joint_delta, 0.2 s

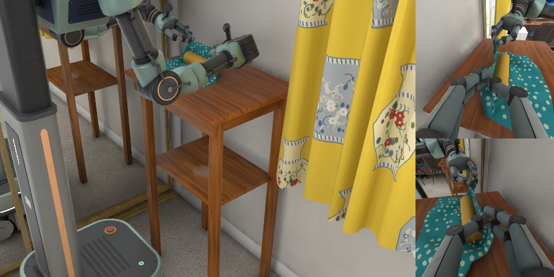R joints 11 7 91 73 -78 11, 543 -69 988, 28 89 -35, 96 -26 10, 0, tips 0 0 145, 12 6 147, -12 0 147. L joints 11 11 89 77 -78 10, 544 95 984, 28 -90 -35, -96 -27 -9, 0, tips 0 4 144, 12 5 144, -12 -4 148. Torso joints 795. Base. Camera -479 -1265 1569, 55 66 -51, 78 -63 1

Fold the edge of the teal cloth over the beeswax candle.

R500510480549478329500t500520487i500481490m500484491 L501508476550477322500t500477486i500514491m500524487 B500500500
